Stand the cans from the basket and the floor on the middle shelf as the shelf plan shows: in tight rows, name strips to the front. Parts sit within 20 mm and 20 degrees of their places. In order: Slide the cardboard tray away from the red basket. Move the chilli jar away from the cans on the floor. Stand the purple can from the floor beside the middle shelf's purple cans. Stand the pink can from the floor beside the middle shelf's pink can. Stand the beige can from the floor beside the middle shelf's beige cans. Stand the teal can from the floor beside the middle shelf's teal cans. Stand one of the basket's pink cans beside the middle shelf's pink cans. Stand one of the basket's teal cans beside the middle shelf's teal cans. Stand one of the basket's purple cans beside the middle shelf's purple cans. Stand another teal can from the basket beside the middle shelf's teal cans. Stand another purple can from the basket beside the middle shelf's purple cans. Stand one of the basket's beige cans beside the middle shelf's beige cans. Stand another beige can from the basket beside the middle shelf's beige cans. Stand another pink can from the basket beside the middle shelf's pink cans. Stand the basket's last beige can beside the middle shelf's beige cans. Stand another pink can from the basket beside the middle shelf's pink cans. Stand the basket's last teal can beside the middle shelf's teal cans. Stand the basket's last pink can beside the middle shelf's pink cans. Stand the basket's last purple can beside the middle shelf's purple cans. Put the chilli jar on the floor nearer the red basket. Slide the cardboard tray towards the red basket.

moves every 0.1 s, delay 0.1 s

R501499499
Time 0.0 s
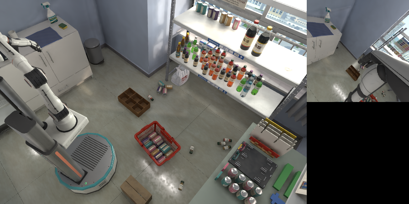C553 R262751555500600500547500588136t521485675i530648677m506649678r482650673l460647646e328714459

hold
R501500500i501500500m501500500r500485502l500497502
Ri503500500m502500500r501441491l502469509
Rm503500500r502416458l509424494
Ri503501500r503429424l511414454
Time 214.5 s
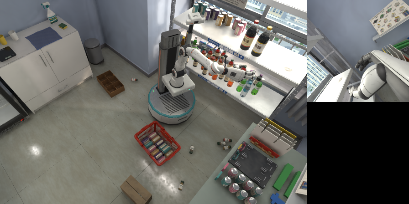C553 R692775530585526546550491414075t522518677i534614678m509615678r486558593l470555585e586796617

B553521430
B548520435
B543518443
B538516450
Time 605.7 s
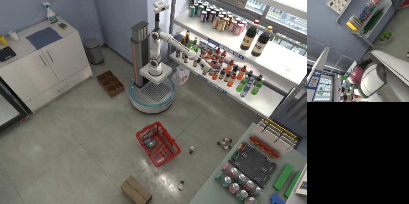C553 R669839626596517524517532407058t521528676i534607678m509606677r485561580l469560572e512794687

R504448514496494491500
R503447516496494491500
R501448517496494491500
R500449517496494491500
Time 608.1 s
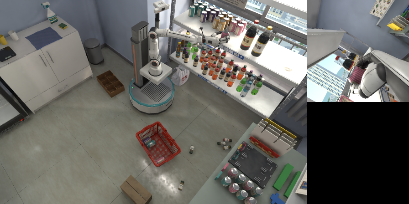C553 R676779664586488549549499413057t521528676i534606678m509606677r485561580l469560572e506794689

hold
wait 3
R498498500
hold
hold
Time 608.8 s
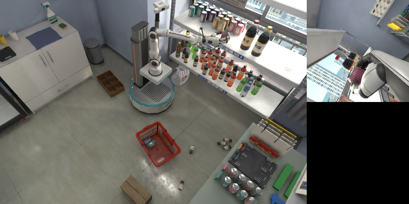C553 R676779664586488549549499413057t521528676i534606678m509606677r485561580l469560572e506794689

hold
R506502505499497500500
R514507509499494499500
R520511511500492499500
R519510511500491499500
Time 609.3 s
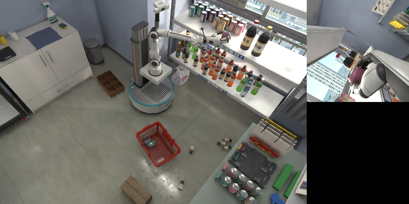C553 R681782667583488554554498416057t521528676i534606678m509606677r485561580l469560572e512794687

R515509510499493500500
R511508507499495500500
R507506505500497499500
R504507503500498500500
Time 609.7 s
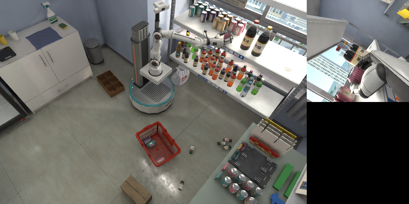C553 R687786672577488562562497422057t521528676i534606678m509606677r485561580l469560572e519794685

R501506502
R499505501
R499503500
hold
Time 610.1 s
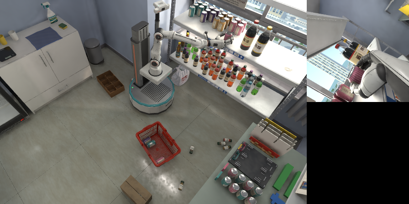C553 R688789673577488563563497423058t521528676i534606678m509606677r485561580l469560572e520794685

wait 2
Rt502516497i500492499m499492498
Rt499500500i500499500m500499500
Rt500499500i500501500m500501500
Rt500499500i500502500m500502500
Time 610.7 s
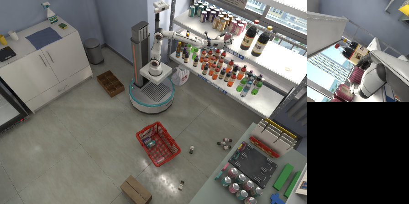C553 R689789673577488563563497423061t521525677i534607678m509607677r485561580l469560572e520794685

Rt501499500i500503500m500502500
R498498500t501498500i500503500m500502500
R498497500t500491500i500508500m500509500r500497504l501497503
R498497500500501500500t500491500i500510500m500512500r501496505l500498504
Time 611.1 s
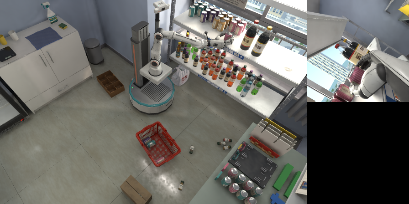C553 R688789673577488563563497423069t522522677i534612678m509612677r485560580l469559573e519794685

R498499500499503501500r500499507l501497508
R498500501499506502500i500501500m500501501r500499505l500500505
R498499501498507502500l501499503
R498499501498507502500m500497500r500500503l501500502
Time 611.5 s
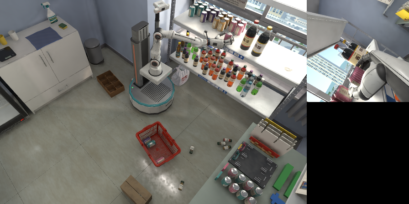C553 R688789673582491557557497418082t522515677i534618678m509619678r486557588l469557580e517794686

R498500501499506502500r500500503l501500502
R498500502499504502500r500500503l500500502
R498499501499504502500r500500503l500500502
R498498501500504502500r500500503
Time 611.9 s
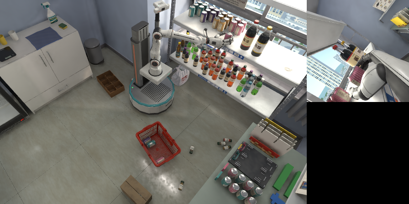C553 R688789673586495551551497414081t522515677i534618678m509617678r486557591l469556583e515794687

R498499501500503501500l501500502
R499499500499502501500l501499501
R499499500499502501500l501499501
R499499500500503501500
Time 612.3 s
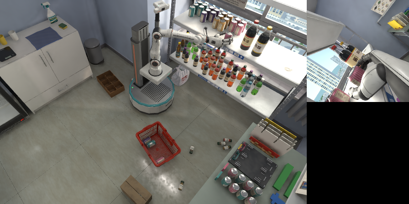C553 R688789673588497547547497412081t522515677i534618678m509617678r486557593l470555584e514794687

R499500500500503501500
R499499500499502501500
R498498501499502501500
R498499501500502501500
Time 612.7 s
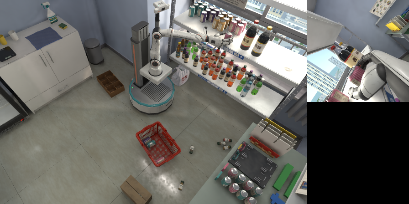C553 R688790673590499544544498410081t522515677i534618678m509617678r486557593l470555585e514794687

R498499500500502500500
R499499499499503500500
R499499500499503501500
R499499501500503502500
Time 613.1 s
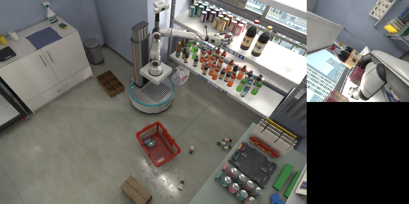C553 R688790673592500540540497409081t522515677i534618678m509617678r486557594l470555585e514794687

R498499501500503501500
R498499500499503501500
R499499500499504502500
R499498501500505502500
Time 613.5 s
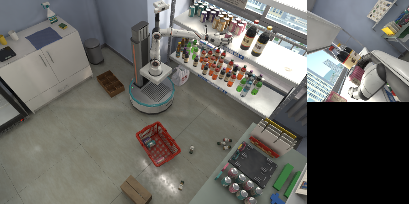C553 R688790673593503535536498407081t522515677i534618678m509617678r486557594l470555585e513794687

R499500501499506502500
R498500501499507503500
R498499502499508504500
R499499502499511505500
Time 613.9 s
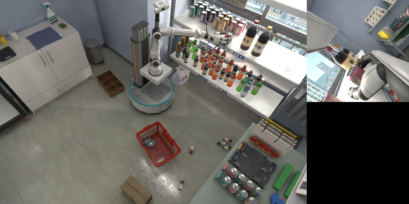C553 R688790673597507525525498403081t522515677i534618678m509617678r486557594l470555585e514794687

R500501503500512505500
R500501503500512506500
R499499503500513506500
R500499503500513506500
